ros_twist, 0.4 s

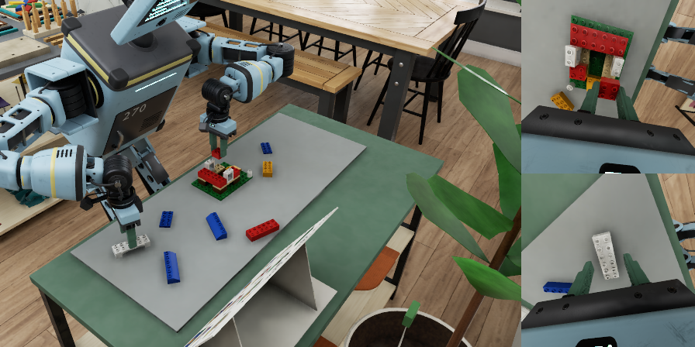R 401 -355 57, -1 -1 -100, -93 37 0, 55. L 373 54 106, 0 1 -100, -100 3 0, 30. Base. Camera 1175 -880 938, -45 66 -60, 81 59 4

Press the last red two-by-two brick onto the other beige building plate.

right_twist: {linear: {x: 0.000, y: 0.000, z: 0.000}, angular: {x: 0.00, y: 0.00, z: 0.00}}
right_gripper: {position: 0.055}
left_twist: {linear: {x: -0.001, y: 0.001, z: -0.070}, angular: {x: 0.00, y: 0.00, z: 0.00}}
left_gripper: {position: 0.000}
cmd_vel: {linear: {x: 0.000, y: 0.000}, angular: {z: 0.000}}
